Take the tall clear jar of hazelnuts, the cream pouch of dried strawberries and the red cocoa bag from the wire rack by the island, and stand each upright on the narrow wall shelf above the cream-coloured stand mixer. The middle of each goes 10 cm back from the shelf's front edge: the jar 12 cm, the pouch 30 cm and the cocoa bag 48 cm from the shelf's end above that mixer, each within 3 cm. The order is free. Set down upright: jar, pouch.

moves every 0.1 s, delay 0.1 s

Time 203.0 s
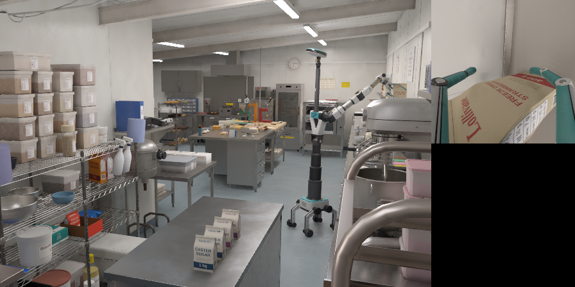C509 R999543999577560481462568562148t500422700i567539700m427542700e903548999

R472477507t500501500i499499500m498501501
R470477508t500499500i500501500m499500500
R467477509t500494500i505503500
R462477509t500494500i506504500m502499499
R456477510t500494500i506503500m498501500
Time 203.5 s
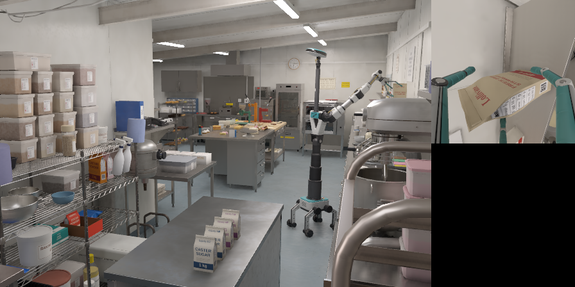C509 R999534999578560481462568562154t500417700i571541700m427542700e898543999

R451475511m498501500
R449475512t500496500i504502500m496502500
R449475512
R452477511t500497500i503502500m497502500
R458479509t500498500e484487494
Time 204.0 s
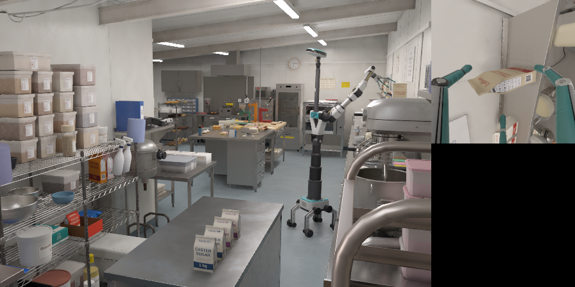C509 R995524999578560482462568562166t500411700i577545700m422545700e891537999

R466483508t500498500i502501500m499501500e487489497
R474487506e490493498
R483492505
R491495503
hold
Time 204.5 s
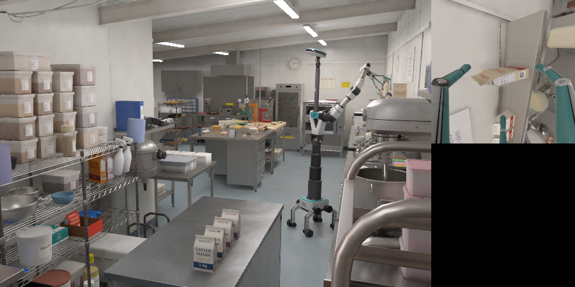C509 R985519999578560481462568562170t500409700i579546700m421545700e886534999

hold
hold
R493501504500497500500
R489504508500494500500
R483507512500490499500
R479510515501486499500
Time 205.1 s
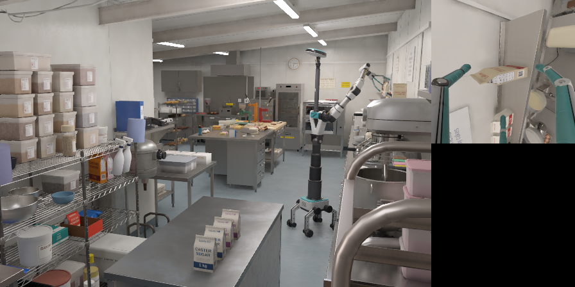C509 R983520999578560485459568561170t500409700i579546700m421545700e886535999

R475513519501483499500
R473515521501481500500
R472516523500480500500
R471516524500480500500
R471516524500480500500m499500500
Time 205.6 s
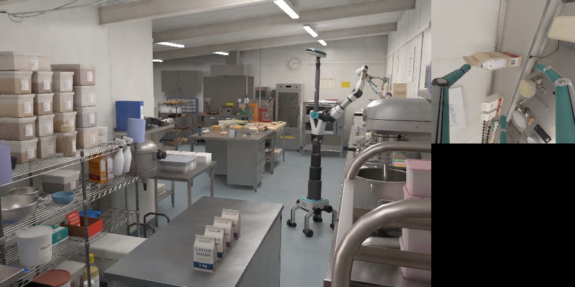C509 R973526999580559506446569549170t500409700i579546700m421545700e888541999

R471516524501480500500t500499500m499501500
R472516524501479500500
R472516524501479500500
R473516524500479500500
R473516524500480500500e505519481
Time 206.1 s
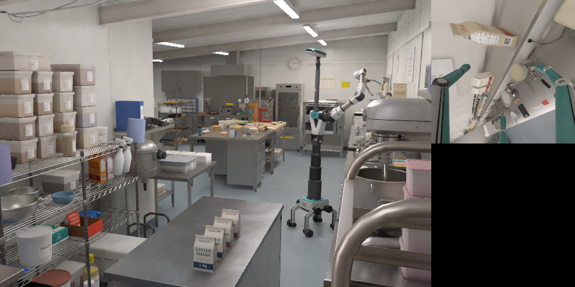C509 R961534999576558530434569531172t500408699i579546700m420546700e891549999

R473516524500480500500
R472515524500479499500i501501500m499500500
R472515524501479499500
R474516524501479500500
R474516524501480500500
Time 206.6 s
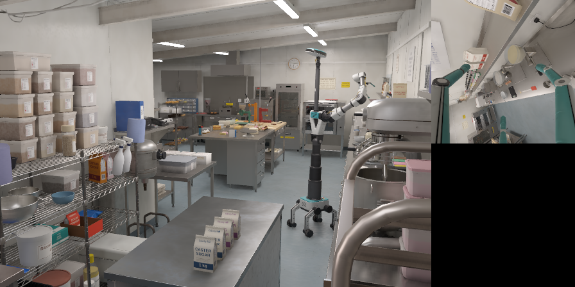C509 R950541999564557551429570510173t500408699i581547700m419547700e894556999

R474516524500480500500
R473516525500479499500
R474516525500479499500t500499500
R475516525500479499500
R475516525500480500500
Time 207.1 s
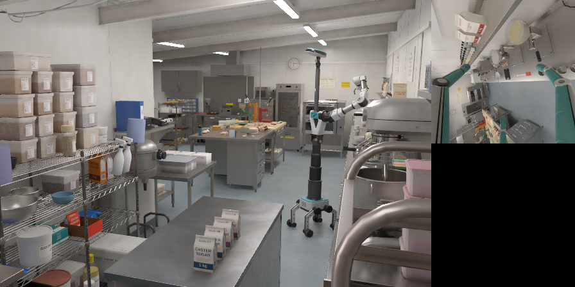C509 R938548999546557568430571488174t500407699i581547700m419546700e898564999

R474516526501480500500
R474516526501480500500e509517500
R475516525501479499500
R475516524500480499500i501500500
R477514523500482500500
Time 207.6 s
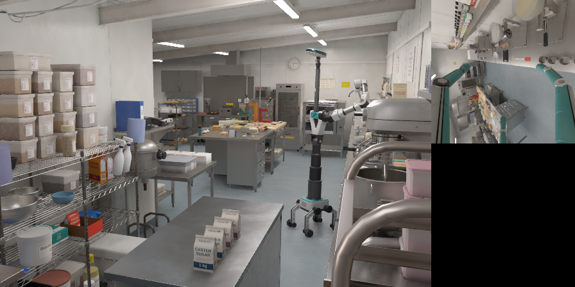C509 R925556999522556580438571467174t500407699i581547700m419546700e902570999

R480512521500484500500
R484509517501488500500
R488506512501491500500
R492503506
hold
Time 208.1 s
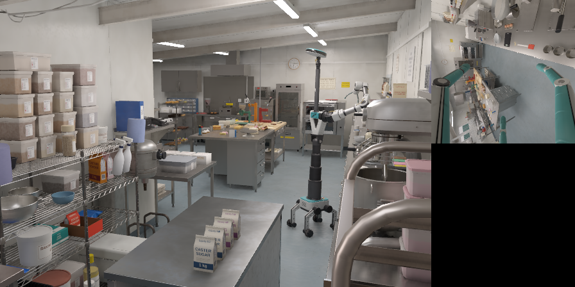C509 R919560999509556583445572457175t500407699i582547700m419546700e906573999

hold
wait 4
R499499501
hold
hold
hold
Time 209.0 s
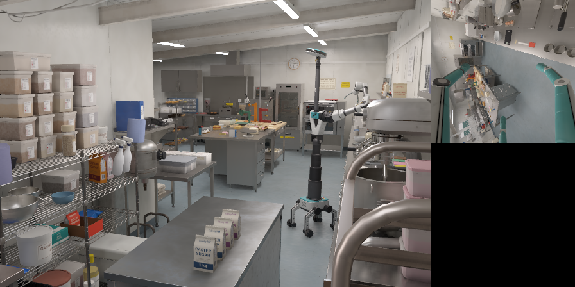C509 R919561999508556583445571457175t500407699i582547700m419546700e906573999

hold
R497499501 B497500500
B493499501
B487498501
B482496502
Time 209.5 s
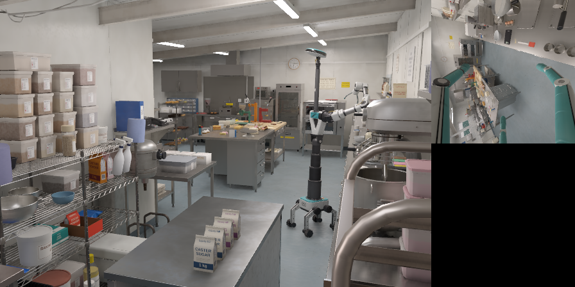C509 R917561999507556583445571457175t500407699i582547700m419546700e904573999

B476495502
B471495503
B466494503
B462493504
B457492504
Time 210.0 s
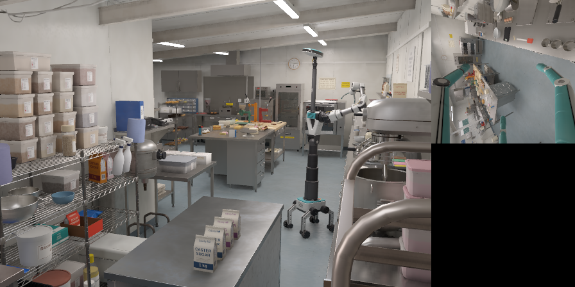C509 R903561999506556583445571456175t500407699i582547700m419546700e892573999

B452492505
B448491505
B445490505
B441489505
B437488506
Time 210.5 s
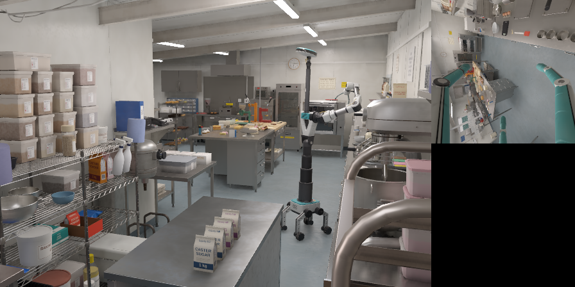C509 R879561999505556583446571455175t500407699i582547700m419546700e870573999

B434488507
B432487507
B430487506
B428487507
B427487507
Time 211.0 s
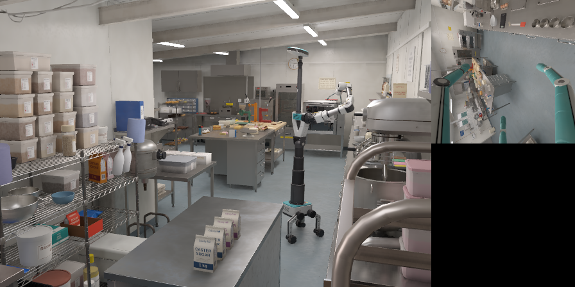C509 R845561999503556583448571454175t500407699i582547700m419546700e843573999

B426486507
B425486507
B424486507
B424486507
B425486507
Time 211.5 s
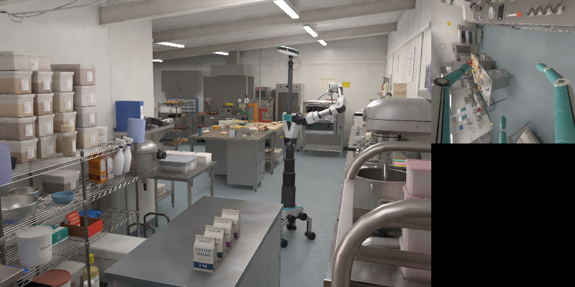C509 R816561999501556583449571453175t500407699i582547700m419546700e814573999

B426486507
B427487507
B429487507
B431487507
B433488507
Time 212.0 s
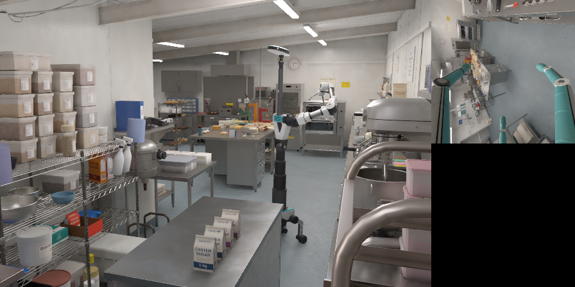C509 R784561999499556583450572451175t500407699i582547700m419546700e786573999

B436489506
B439489505
B442489505
B446490506
B450491505
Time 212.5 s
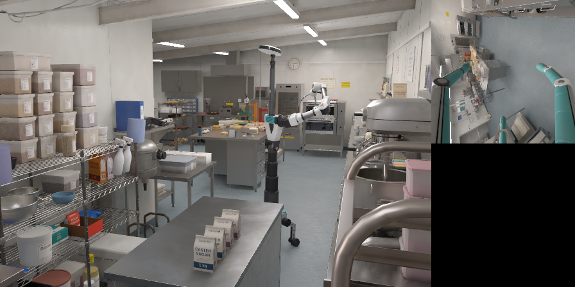C509 R759561999497556583451572450175t500407699i582547700m419546700e763573999

B455492504
B459492504
B464493504
B468494503
B473496502
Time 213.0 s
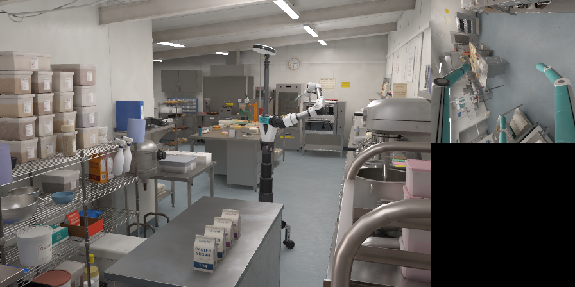C509 R743561999496556583452572450175t500407699i582547700m419546700e749573999

B479496502
B484497502
B489498501
hold
hold
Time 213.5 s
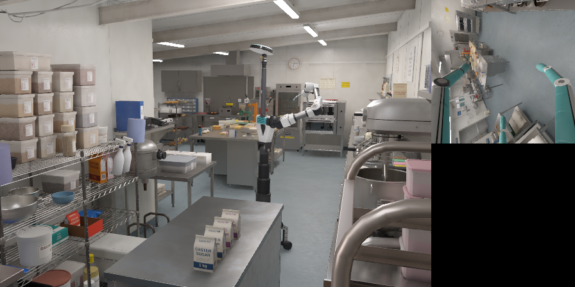C509 R736561999495556583452572449175t500407699i582547700m419546700e743573999

hold
hold
hold
hold
B498500500
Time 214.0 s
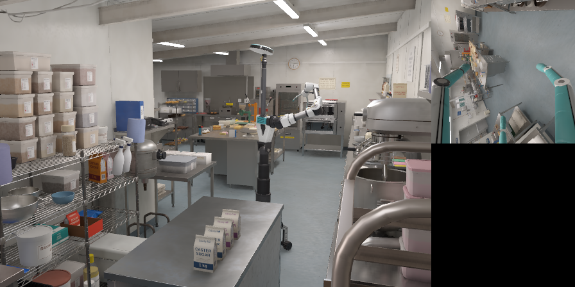C509 R737561999495556583452571449175t500407699i582547700m419546700e743573999

B493500501
B487499501
B482499502
B476499503
B470499503
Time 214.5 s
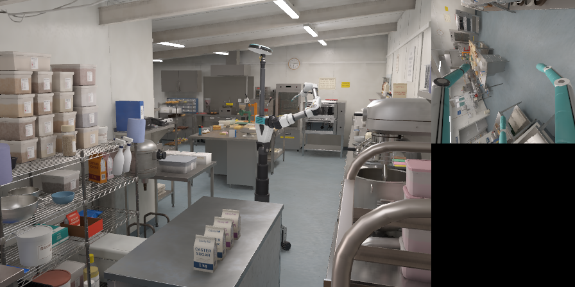C509 R730561999495556583452571449175t500407699i582547700m419546700e738573999

B464498503
B459498504
B454497505
B449497505
B444497505
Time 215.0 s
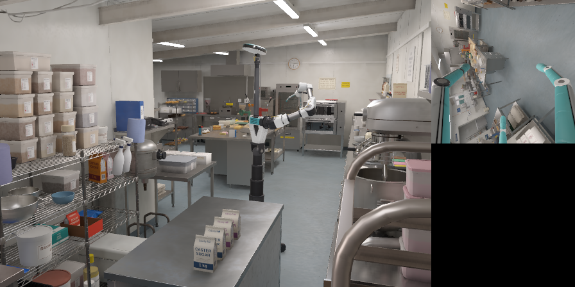C509 R709561999493556583453571448175t500407699i582547700m419546700e721573999

B441497506
B437496507
B434496507
B431496507
B429496507
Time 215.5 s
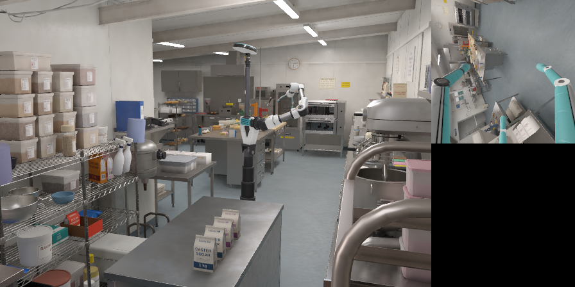C509 R683561999492556583454571447175t500407699i582547700m419546700e696573999

B426496507
B425496507
B424496507
B424496508
B424495508
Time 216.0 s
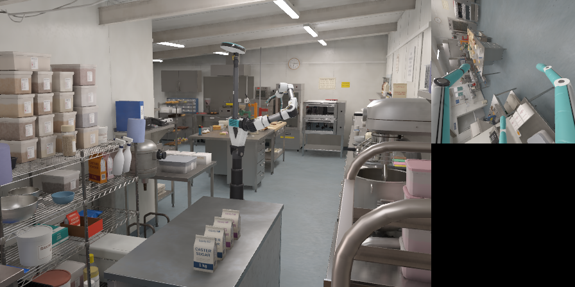C509 R651561999489556582456571446175t500407699i582547700m419546700e667573999

B425495507
B425496507
B427496507
B429496507
B431496507
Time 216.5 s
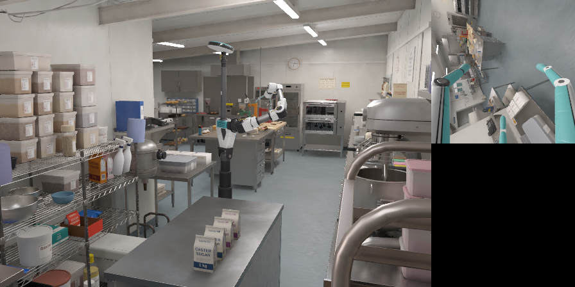C509 R619561999487556582457572445175t500407699i582547700m419546700e639573999

B434496507
B437496506
B441497506
B445497506
B450497505
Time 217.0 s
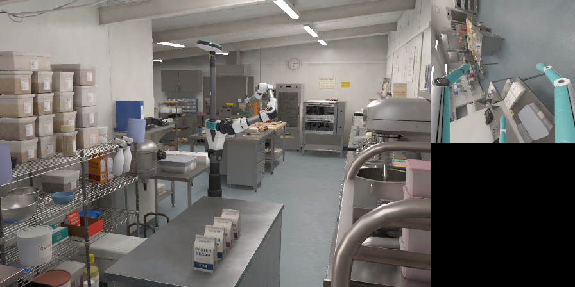C509 R594561999485556582458572444175t500407699i582547700m419546700e616573999

B454498504
B459498504
B464498504
B470498503
B476499502
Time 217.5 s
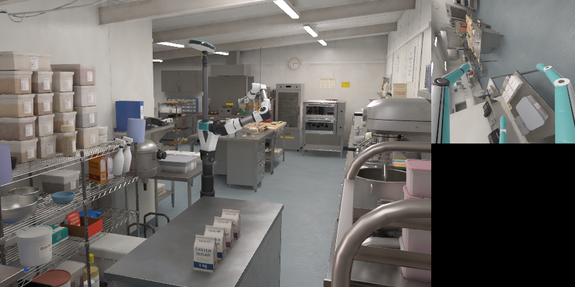C509 R577561999484556582459572443175t500407699i582547700m419546700e602573999

B482499502
B488499501
B494500501
hold
hold
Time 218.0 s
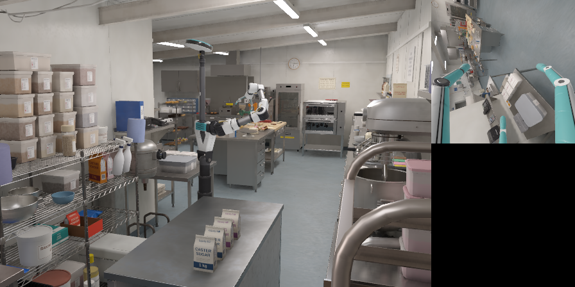C509 R573561999484556581459571443175t500407699i582547700m419546700e598573999

hold
hold
hold
hold
hold
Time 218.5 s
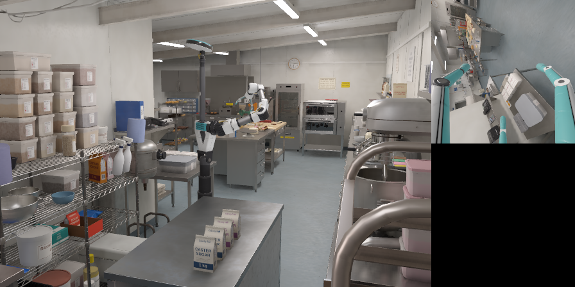C509 R573561999484556581459571443175t500407699i582547700m419546700e598573999

B499500501
B493501506
B483502516
B471503527
B460504538
B450505547
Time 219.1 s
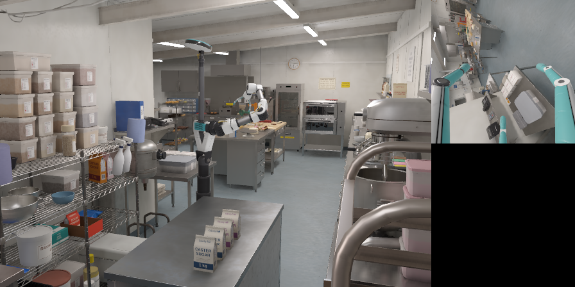C509 R559561999478556580464571440175t500407699i582547700m419546700e592573999

B442505553
B437505558
B434505562
B432505564
B433504563
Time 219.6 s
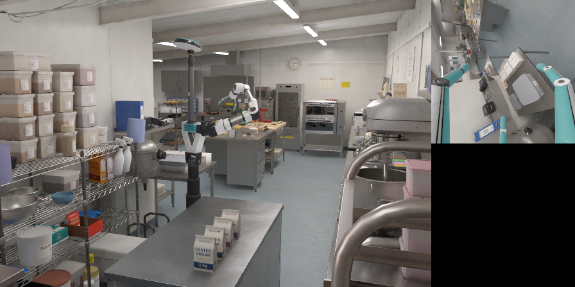C509 R519561999463556574476571434175t500407699i582547700m419546700e575573999

B437504559
B442505554
B449505547
B459504539
B470503529
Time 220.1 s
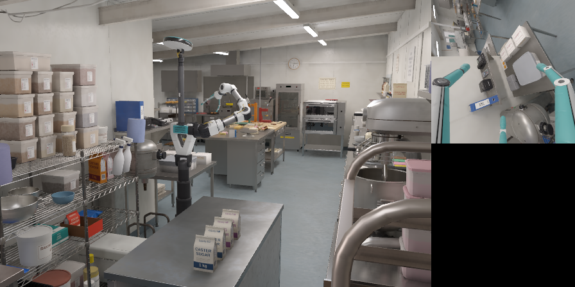C509 R480561999449556566489572431175t500407699i582547700m419546700e559574999

B481502518
hold
B496500501
B491500499
B484500499
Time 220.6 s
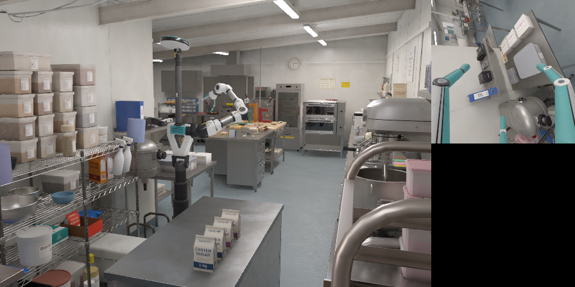C509 R472561999446556563492571430175t500407699i582547700m419546700e556574999

B478500499
B471501500
B464501500
B458500500
B453500500
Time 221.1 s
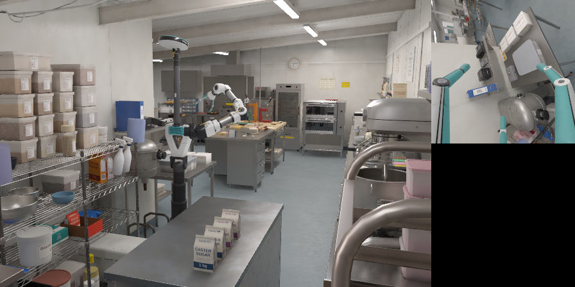C509 R467561999446556563492571430175t500407699i582547700m419546700e550573999

B448500500
B443500499
B439500499
B436500500
B432501500
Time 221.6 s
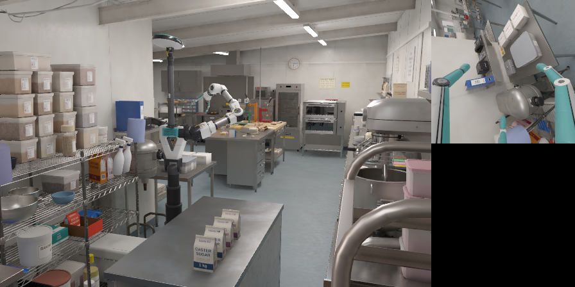C509 R457561999446556563492571430175t500407699i582547700m419546700e540573999

B429501499
B427501499
B426500500
B425500500
B424500499
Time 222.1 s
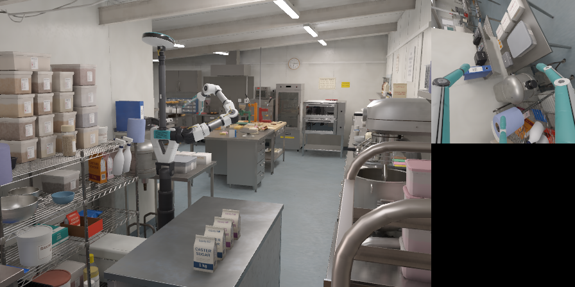C509 R444561999446556563492571431175t500407699i582547700m419546700e527573999

B424500499
B425501500
B427501500
B429501499
B432500499
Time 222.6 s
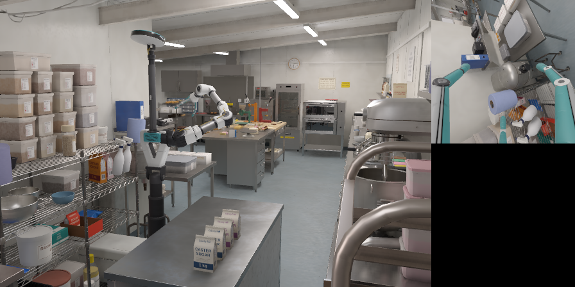C509 R431561999447556564492572431175t500407699i582547700m419546700e513573999

B435500500
B438500500
B442500499
B447500499
B452501500
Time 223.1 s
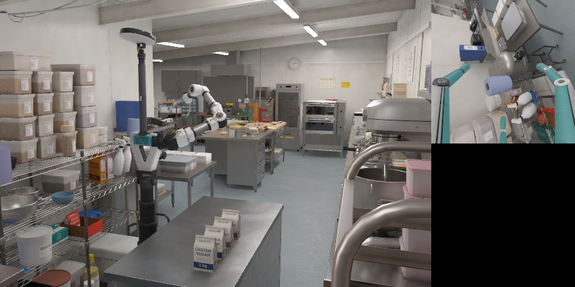C509 R419561999447556564492572431175t500407699i582547700m419546700e502573984

B457501500
B463500500
B469500500
B475500500
B482500500
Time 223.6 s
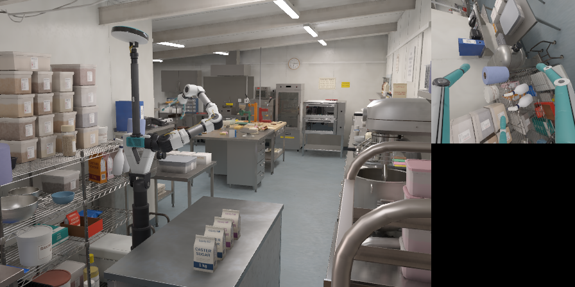C509 R412561999447556564492572431175t500407699i582547700m419546700e495573966

B489500500
B494500500
B494501500
B489502500
B479503500
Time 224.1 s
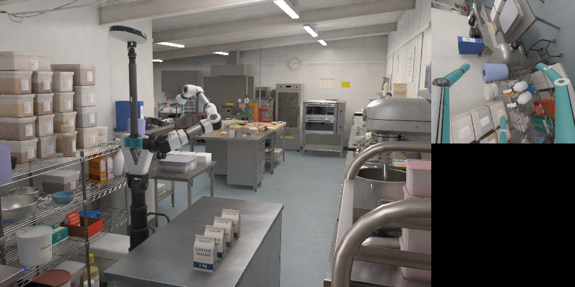C509 R411561999447556564492571430175t500407699i582547700m419546700e493573962

B469504500
B460505500
B452506500
B445507500
B439508500
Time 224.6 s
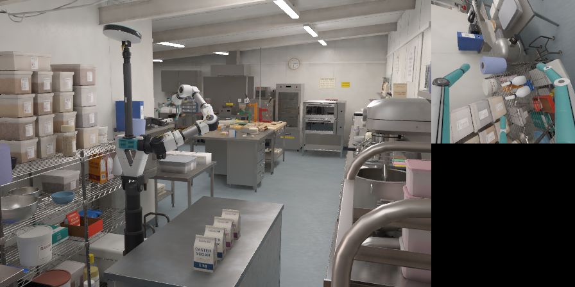C509 R401561999447556564492571431175t500407699i582547700m419546700e483573942

B435509500
B432510500
B430510500
B429509500
B430509500
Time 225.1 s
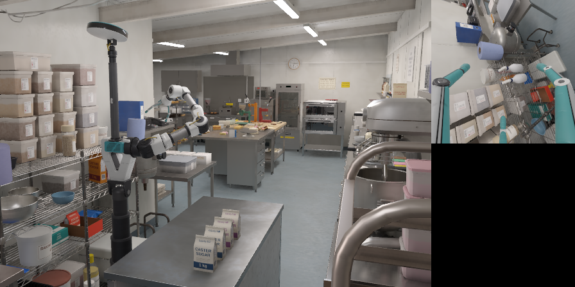C509 R384561999447556564492571431175t500407699i582547700m419546700e466573910

B433509500
B436509500
B441508500
B447507500
B455506500
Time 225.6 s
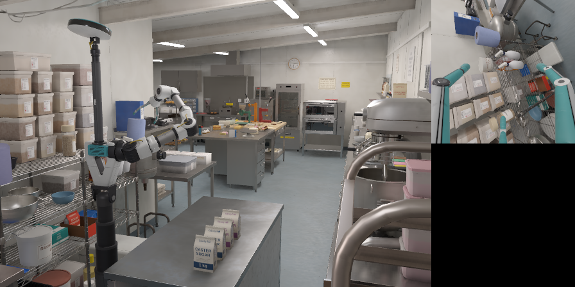C509 R368561983447556564492572431175t500407699i582547700m419546700e451573881

B463505500
B472504500
B481502500
B491501500
hold
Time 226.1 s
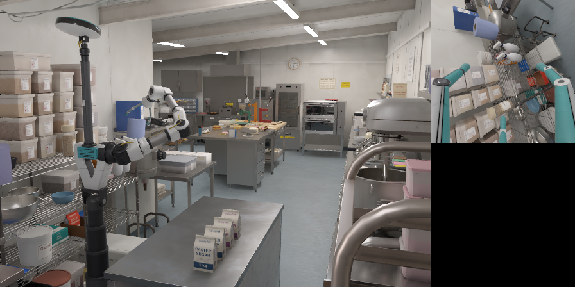C509 R361561969447556564492572431175t500407699i582547700m419546700e445573869

hold
hold
hold
R488501496
R479504497
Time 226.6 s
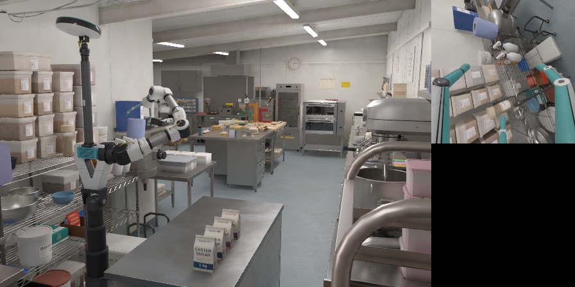C509 R361561969447556564492571431175t500407699i582547700m419546700e444573869

R467508496501499500500
R457509495501499501500
R449512493502498501500
R443513492
R440515492502498501500e490489512
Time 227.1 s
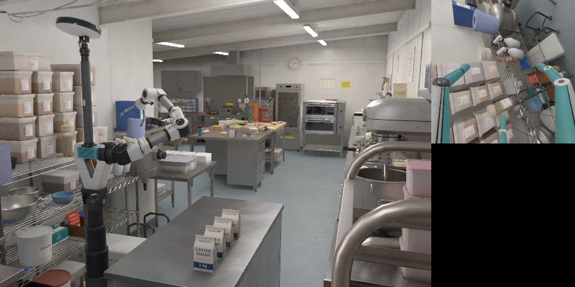C509 R343566968445554564492573432175t500407699i582547700m419546700e442570874

R439515492
R440515492502498502500
R440514492
R441514492502498502500
R440514492
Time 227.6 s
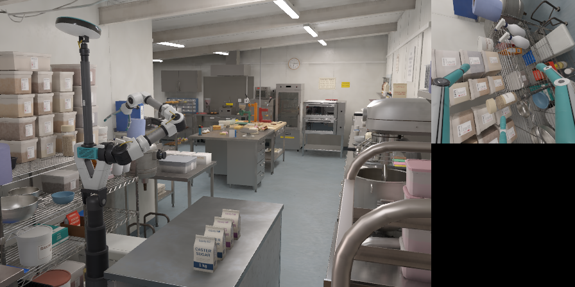C509 R320572965443552564492574433175t500407699i582547700m419546700e434562882

R440515492502498501500e474478518
R440515492
R440515491502498501500
R440515491
R440515492502498502500
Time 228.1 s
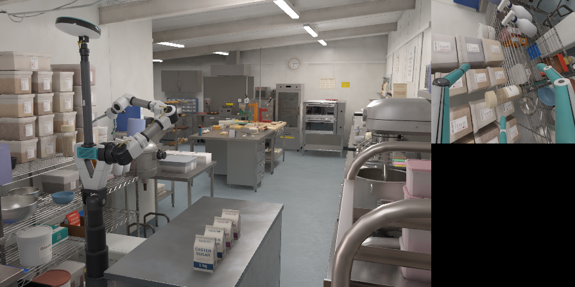C509 R292579962441549564493575435175t500407699i582547700m419546700e419551891

R440515492
R440515492502498502500e455476515
R442514492
R446513492
R453511493501499501500
